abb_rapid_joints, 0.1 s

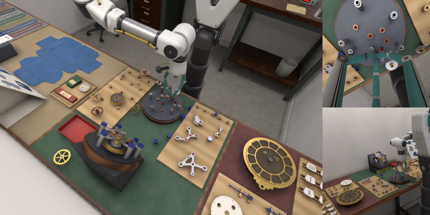R joints 68 30 -97 121 -117 84 71, 289 -18 920, 1 1 -100, -92 -38 -2, 0, tips 0 -7 199, 6 3 199, -5 3 199. Torso joints 505. Camera 827 175 1547, -56 -25 -79, -50 86 8
MoveAbsJ [67.9,30.2,-97.3,121.4,-117.0,84.3,71.1], vmax, fine, tool0;
g_MoveTo 0.5;
Set_thumb [0.0,-7.4,199.0];
Set_index [6.4,2.8,199.3];
Set_middle [-4.9,2.6,199.1];
Set_torso [504.6];

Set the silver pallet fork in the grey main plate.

MoveAbsJ [67.6,30.2,-97.5,121.0,-117.4,84.0,71.0], vmax, fine, tool0;
g_MoveTo 0.0;
Set_thumb [0.0,-3.2,197.7];
Set_index [0.7,-1.6,197.0];
Set_middle [-0.2,0.3,197.1];
